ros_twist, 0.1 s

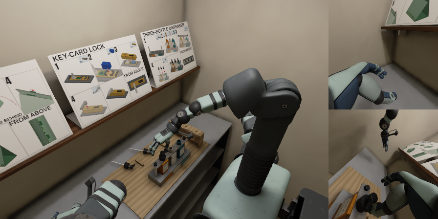R 458 -84 190, 9 26 -96, 30 91 28, 62, tips 10 3 104, 20 78 105, 6 78 105, -8 34 55. L 495 341 226, 75 -17 -64, -21 -98 1, 47, tips 12 -9 104, 20 -69 105, 6 -69 105, -8 -34 55. Base. Camera 19 384 866, 54 -63 -56, -76 -65 -1

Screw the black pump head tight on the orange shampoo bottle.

right_twist: {linear: {x: -0.046, y: 0.029, z: -0.003}, angular: {x: -0.04, y: 0.06, z: 0.15}}
right_gripper: {position: 0.065}
right_thumb: {thumb_x: -0.001, thumb_y: -0.014, thumb_z: 0.003}
right_index: {index_x: 0.000, index_y: 0.000, index_z: 0.000}
right_middle: {middle_x: 0.000, middle_y: 0.000, middle_z: 0.000}
right_ring: {ring_x: 0.000, ring_y: 0.000, ring_z: 0.000}
left_twist: {linear: {x: 0.000, y: 0.000, z: 0.000}, angular: {x: 0.00, y: 0.00, z: 0.00}}
left_gripper: {position: 0.047}
left_thumb: {thumb_x: 0.000, thumb_y: 0.000, thumb_z: 0.000}
left_index: {index_x: 0.000, index_y: 0.000, index_z: 0.000}
left_middle: {middle_x: 0.000, middle_y: 0.000, middle_z: 0.000}
left_ring: {ring_x: 0.000, ring_y: 0.000, ring_z: 0.000}
cmd_vel: {linear: {x: 0.000, y: 0.000}, angular: {z: 0.00}}
